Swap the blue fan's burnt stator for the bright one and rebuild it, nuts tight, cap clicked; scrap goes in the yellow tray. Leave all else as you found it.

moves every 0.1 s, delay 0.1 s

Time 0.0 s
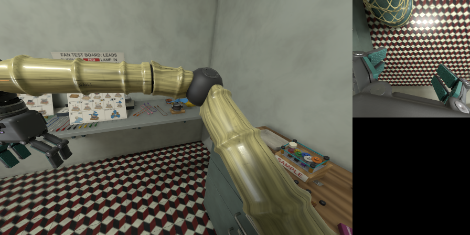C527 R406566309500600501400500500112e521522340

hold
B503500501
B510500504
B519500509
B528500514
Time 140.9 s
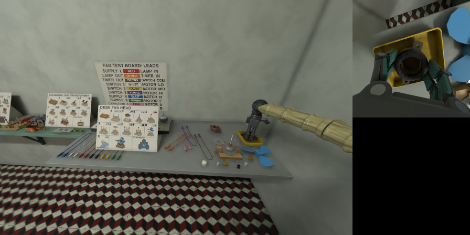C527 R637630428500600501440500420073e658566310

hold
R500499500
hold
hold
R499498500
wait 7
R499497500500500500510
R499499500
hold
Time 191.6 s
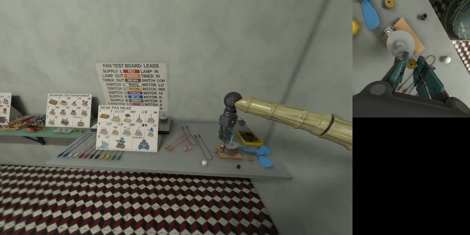C527 R573608394500600501414500449022e658561309

hold
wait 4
R500500499
R500502499
R500503499
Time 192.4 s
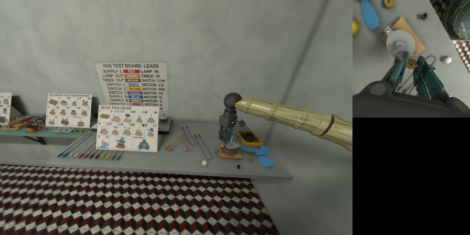C527 R574608393500600501414500449022e658561309

R500504499
R499505500
R499506500
R499505500
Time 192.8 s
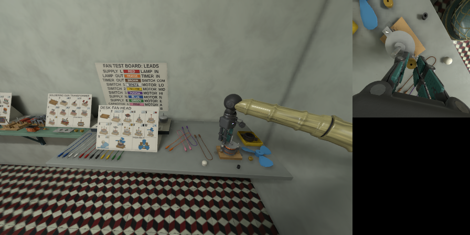C527 R574611393500600501414500449022e658562309

R500504500
R500503500
hold
hold
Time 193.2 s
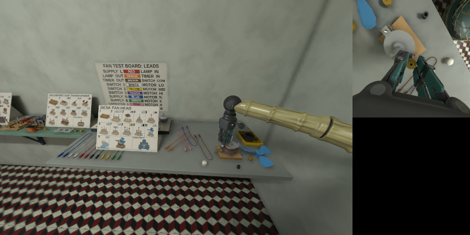C527 R574612393500600501414500449022e658562309

R500500500
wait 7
R500500500500522500506
R500501500500543500500
R500502500500552500500
R500502500500553500500e500497499
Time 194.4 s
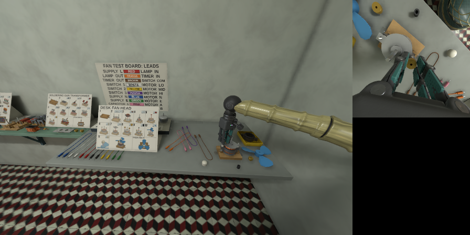C527 R574612393500600501401500487022e658560309

R500502500500553501500
R500502500500552501500
R500502500500552500500e500497499
R500501500500553500500
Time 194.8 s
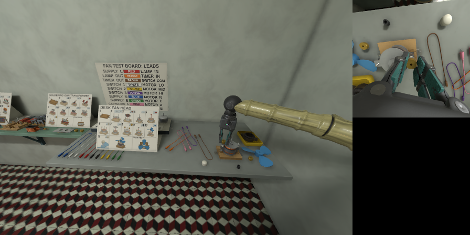C527 R574612393500600501420499560023e658558308

R500501500500553500500
R500501499500553500500e500497499
R500501499500553500500
R500501499499553500500
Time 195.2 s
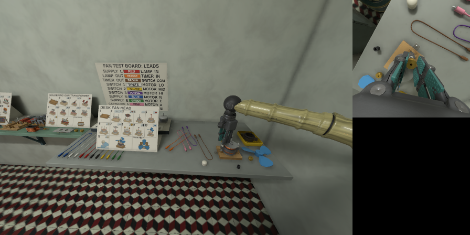C527 R574612393500600501486499599023e658556308

R500501499499553500500e500496499
R500501499500552500500
R500501499500552500500
R500501499500553500500
